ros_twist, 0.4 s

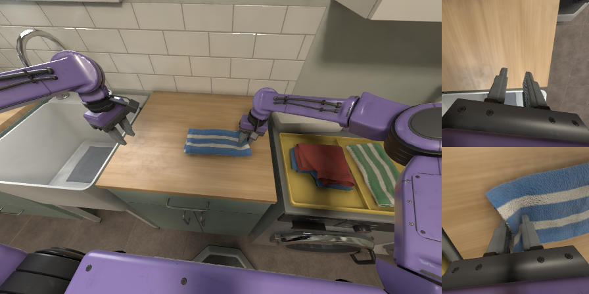R 560 -46 56, 0 22 -98, -4 98 22, 25. L 432 350 182, 0 0 -100, -97 23 0, 30. Base. Head 6 52. Camera 124 8 565, 61 6 -79, 10 -99 0

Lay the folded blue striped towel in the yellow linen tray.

right_twist: {linear: {x: 0.001, y: 0.015, z: 0.001}, angular: {x: 0.07, y: 0.00, z: 0.00}}
right_gripper: {position: 0.013}
left_twist: {linear: {x: 0.000, y: 0.000, z: 0.000}, angular: {x: 0.00, y: 0.00, z: 0.00}}
left_gripper: {position: 0.030}
cmd_vel: {linear: {x: 0.000, y: 0.000}, angular: {z: 0.000}}
head: {pan: 0.00, tilt: 0.00}
